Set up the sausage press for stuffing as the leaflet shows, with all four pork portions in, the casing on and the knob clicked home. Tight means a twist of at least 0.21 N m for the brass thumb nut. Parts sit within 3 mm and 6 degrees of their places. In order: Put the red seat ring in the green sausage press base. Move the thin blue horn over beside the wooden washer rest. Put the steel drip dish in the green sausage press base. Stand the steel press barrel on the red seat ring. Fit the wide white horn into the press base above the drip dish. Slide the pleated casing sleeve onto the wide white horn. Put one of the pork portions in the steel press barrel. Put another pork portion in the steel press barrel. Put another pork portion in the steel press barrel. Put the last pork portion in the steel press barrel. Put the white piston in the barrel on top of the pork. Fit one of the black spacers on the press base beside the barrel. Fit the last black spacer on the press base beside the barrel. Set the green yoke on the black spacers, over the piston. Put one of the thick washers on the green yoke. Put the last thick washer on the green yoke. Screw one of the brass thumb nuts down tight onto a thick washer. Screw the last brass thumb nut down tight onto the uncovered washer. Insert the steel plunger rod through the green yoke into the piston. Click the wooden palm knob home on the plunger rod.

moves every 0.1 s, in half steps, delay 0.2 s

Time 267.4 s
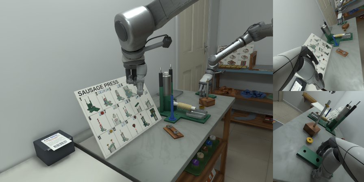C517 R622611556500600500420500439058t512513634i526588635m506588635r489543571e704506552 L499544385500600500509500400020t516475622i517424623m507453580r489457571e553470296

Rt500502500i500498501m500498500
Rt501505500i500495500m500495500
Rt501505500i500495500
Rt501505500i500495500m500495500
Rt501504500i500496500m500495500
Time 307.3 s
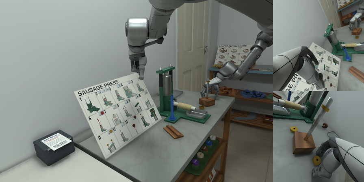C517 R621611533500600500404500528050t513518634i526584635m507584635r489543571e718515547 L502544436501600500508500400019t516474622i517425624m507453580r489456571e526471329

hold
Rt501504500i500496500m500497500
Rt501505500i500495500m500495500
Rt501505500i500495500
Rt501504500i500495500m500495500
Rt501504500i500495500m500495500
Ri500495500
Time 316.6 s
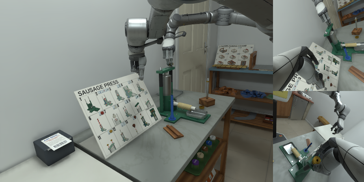C517 R549541513500600499463499407022t515530634i526569636m507567635r488546560e641479541 L501545436501600500508500400019t516474622i517425624m507453580r489456571e526471328

R508498501500548500500t499515496
R508498501500564500500t499514496e541452504
R508498501501574502500t499514496
R507500499503580500500t499514496e522402470
R507498499500572500500t499513496
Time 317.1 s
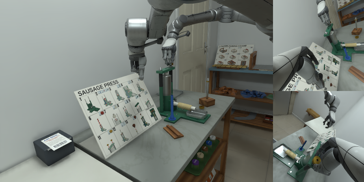C517 R549541513500600499434500425023t515530634i526569636m506568635r488546560e648472543 L502545436501600500508500400019t516474622i517425624m507453580r489456571e526471328

R506498498500556503500t499513496
R507498499501544502500t499513496
R507498499500540500500t499514497e478438449
R509498498500540500500t499513497e495488491
R509500495500552500500t499514497e514542537
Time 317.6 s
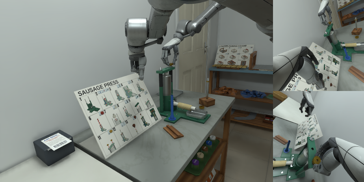C517 R549541513500600500404500474022t515530634i526569636m506568635r488546560e650447531 L501545436501600500508500400019t516474622i517425624m507453580r489456571e526471328

R509500498500576500500t498513496e505556539
R507498499501596502500t498513496e477534510
R505498496501604502500t498512497i498487496
R502498496501604502500t498512497e427488455
R503498498500604500500t498512497
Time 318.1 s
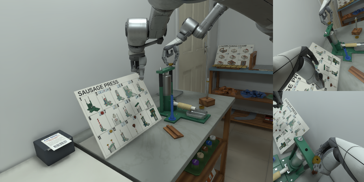C517 R549541513500600500406500534022t515531634i526570636m506568635r488546560e649451534 L502545436501600500508500400019t516474622i517425624m507453580r489456571e526471328

R503498498502606499500t498513496e411484428
R503498498503606498500t498513497m501496499
R503498498503604498500t498514496e415504427
R503498498502604499500t498514496i498489497
R503498498502596499500t498515496e430514433
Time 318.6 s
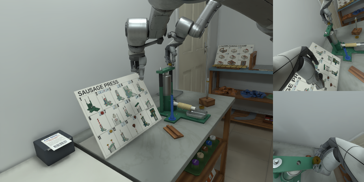C517 R549541513499600500476500597022t515529634i526568636m506567635r488546560e630448519 L502545436501600500508500400019t516474622i517425624m507453580r489456571e526471329

R502498499500576497500t498515496
R502498499500552497500t498515496
R502498499502524499500t498515496
Rt498514496
Rt498514496
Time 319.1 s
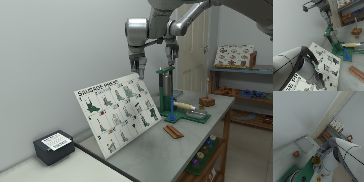C517 R550541513500600500549500587023t515529634i526568636m507567635r488546560e615451506 L501545436501600500508500400019t516474622i517425624m507453580r489456571e526471329

Rt498514496
R503498500t499508498i499494498m500498499
R503496500t500501500i500499500m500499500
R503496500498480501500t500499500i500501500m500501500
R501496502498438501500e531480524
R503498500500404500500t500499500i500501500m500501500
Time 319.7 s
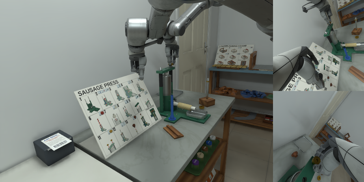C517 R550541513500600501551499586024t515529634i526569636m507568635r488546560e615451505 L502545436501600500508500400019t516474622i517425624m507453580r489456571e526471329

R504500499500392500500t500499500
R504500499498390501500t499496500i500504500m500504500e576494568
R504500499498388501500t499493500i499508499m500509499r500498505
R504500499497388502500t499495500r501497507e585516576
R506500501497390502500t500498500i500504500m500505500r501498508
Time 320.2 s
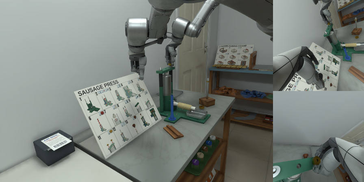C517 R549541513501600501472500596029t515526634i526571636m507571636r488546560e629446517 L502544436501600500508500400019t516474622i517425624m507453580r489456571e526471329

R506498501497390502500t500502500i500501500r501499506e575526561
R504500502497390502500i500499500m500499500r500500504
R504498502497404502500e531494511
R504498502497432502500t500501500
R500496500497456502500
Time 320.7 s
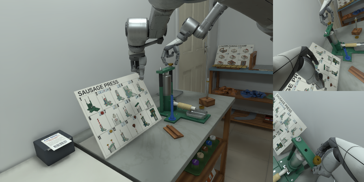C517 R550542513501600501403501525039t514523634i525578636m507578636r490543570e649450533 L502544436501600500508500400019t516474622i517425624m507453580r489456571e526471329

R500496503498464501500e473466463
R500496503500466500500e483492485
R503498500500466500500
R506502498500458500500
R507502502500442500500
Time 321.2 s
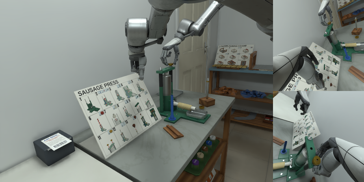C517 R549541513500600500403500477038t514523634i525578636m507578635r489543571e648443528 L501545436501600500508500400019t516474622i517425624m507453580r489456571e526471329

R505498503500428500500e495618555
R503498500499414498500
R502498496499400498500
R502500496499416498500
R503500498499456498500
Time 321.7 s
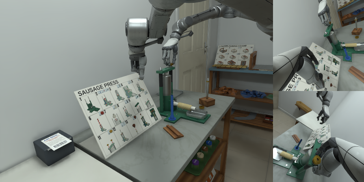C517 R549541513499600501431500428038t514524634i525578636m507578635r489543571e649470543 L502544436500600500508500400019t516474622i517425624m507453580r489456571e526471329

R506498501
hold
hold
hold
hold
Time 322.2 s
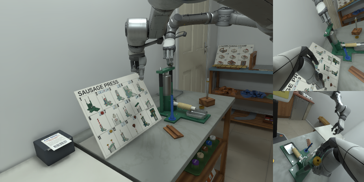C517 R550541513500600499464499407038t514524634i525578636m507578635r489543571e642480542 L502544436501600500508500400019t516474622i517425624m507453580r489456571e526471328

R498502501
hold
hold
hold
R506498501500502500500t501503500i500496500m500497500
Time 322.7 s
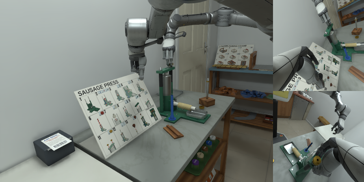C517 R549542513500600500464500407038t514524634i525578636m507578635r489543571e641480542 L502545436501600500508500400019t516474622i517425624m507453580r489456571e526471328

R506498501500504500500t501505500i500494500m500495500
R504498499500506500500
R504498499t501504500i500494500m500495500
R504496499500504500500t501504500i500494500m500495500
R504498499501506502500t501504500i500497500m500495500
R504498502501508502500t500504499i500498499m499499499
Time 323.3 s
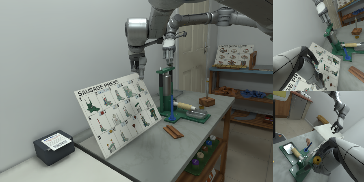C517 R549542513501600500461500408028t515528634i525572636m507573635r489543571e642480542 L502545436501600500508500400019t516474622i517425624m507453580r489456571e526471328

R504498502498514501500t501509497i499496498m499497498r500500498
R503498500498532501500t501514496i499492497m499494497r500500497
R504498499500550500500t501514497r500500497e531464504
R504498499502568499500t501513497m500494498r500500497
R503498500503582500500t501513497r500500497e529414482
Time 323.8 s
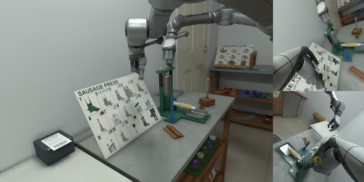C517 R549542513500600499448500415024t515530634i526570635m506571635r489543569e646478543 L501545436501600500508500400019t516474622i517425624m507453580r489456571e526471328

R503498500501578502500t501513497i498491498r500500497
R504496499500566503500t501513496r500501497e500404454
R504496502500556503500t500513496r500501497e492424458
R506498501501552502500t500513496r500501497
R506498498501560502500t500513496
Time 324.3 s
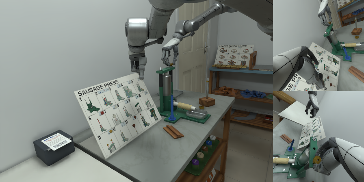C517 R549542513501600500406501465024t515530634i526570636m506570635r489544565e652456537 L502545436501600500508500400019t516474622i517425624m507453580r489456571e526471328

R506498501501574502500t500513497r500501498
R504498502500586503500t500512497
R503498500501596502500t500512497r500502499e455508484
R503498500503602500500t500512497
R503498500502606499500t500512497e418482444
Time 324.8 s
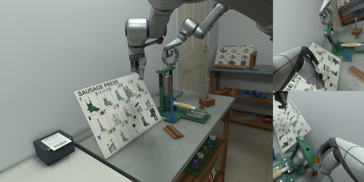C517 R549542513500600499404500527023t515531634i526571636m507571635r489545561e651454536 L502545436501600500508500400019t516474622i517425624m507453580r489456571e526471329

R503498500500606500500t500512497
R504498502502606499500t500513496e411488428
R504498502503606498500t500513496
R506498501503608498500t500514496m500497499
R504498499500602497500t500515496i499493498e426520438
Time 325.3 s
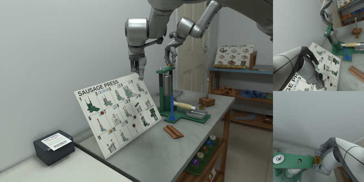C517 R549542513499600499468500595023t515530634i526569636m506569635r489547560e632450523 L501545436501600500508500400019t516474622i517425624m507453580r489456571e526471329

R504498499500582497500t500515496
R504498499502560499500t500515496
R506498501500532500500t500515496
Rt500515496
Rt500515496
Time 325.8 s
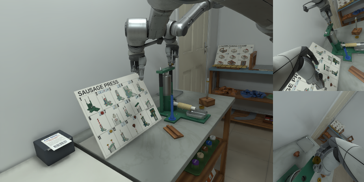C517 R549542513500600500549500587023t515529634i526569636m507569634r489547560e616454509 L501545436501600500508500400019t516474622i517425624m507453580r489456571e526471329

Rt500515496
Rt500510498i499495499m500498500
R504496502t500503500i500499500m500499500
R504494502500488500500t500499500i500501500m500501500
R504496502500448500500
R503498500500410500500i500501500m500502500e545480538
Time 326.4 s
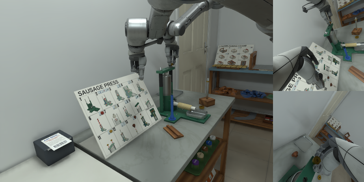C517 R549542513500600500552500586025t515528634i526569636m507569635r489547560e615454509 L501545436501600500508500400019t516474622i517425624m507453580r489456571e526471329

R504500499500392500500t500500499i500501500
R504500499498388501500t500497500i500503500m500504500e573492565
R504502499498388501500t499495500i500507500m500506500r500498503
R504500499498388501500r500497507e585516573
R504498499498386501500t500499500m500504500r500497507
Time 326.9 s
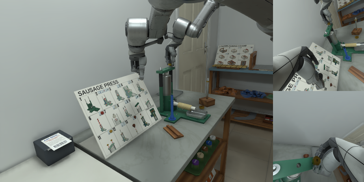C517 R549542513501600501469499595031t514526634i526572636m507572635r489547560e628450520 L502544436501600500508500400019t516474622i517425624m507453580r489456571e526471329

R504498499497386502500r500499506e582524560
R504498499496388501500r500500504
R504498499496394501500r500500503
R504498499497418502500r500500502e515478493
R503496500498440504500e491456469
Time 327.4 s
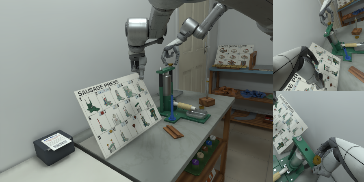C517 R550542513502600501402502522038t514524634i526578636m507578635r489544570e649453535 L502544436501600500508500400019t516474622i517425624m507453580r489456571e526471329

R500494500500452503500e483472475
R498494501500456503500e496522511
R502500499498450501500
R506502501499438498500
R507498502499430498500
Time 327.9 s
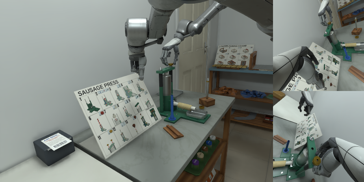C517 R549542513500600501405500468038t514524634i526578636m507578635r489544571e651449533 L501545435501600500508500400019t516474622i517425624m507453580r489456571e526471329

R506498501499420498500
R503498498500406500500e441590506
R502498496497410500500
R502498496497448500500
hold
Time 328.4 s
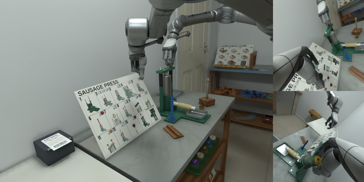C517 R549542513499600500451500413038t514524634i526578636m507578635r489544571e647475543 L502544436500600500508500400019t516474622i517425624m507453580r489456571e526471328

R506498501502498499500
hold
R504498502t500502500i500496499m500498500
R502500503500504500500t501504500i500493499m500496500
Ri500494500
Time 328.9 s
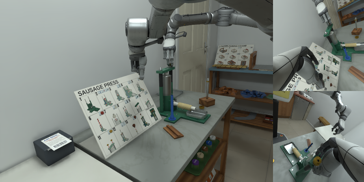C517 R550542513499600500464499407038t514524634i526578636m507578635r489544571e642480542 L502544436500600500508500400019t516474622i517425624m507453580r489456571e526471328

R504498502500504500500t501504500i500496500m500496500
R504496499500506500500t500503500i500501500m500496500
R504498499500506500500t500503501m500496501
R503498500500506500500t501503500m500501500
R503498500500508500500t500501500i499499500m500499500
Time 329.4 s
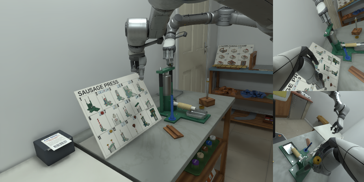C517 R549542513500600499460499408028t515529634i526572635m507572635r489544571e643480542 L502545436501600500508500400019t516474622i517425624m507453580r489456571e526471328

R503500500500518500500t500504499i499497500m500497499r500500499
R504498499500536500500t500505499m500496499r500500497e524476504
R506498501500556500500t500506498i500497499
R506498501501574502500t500507498i500497499m500496499r500500497
R503498500501584502500t500508498i500496499m500496498r500500497e527406476
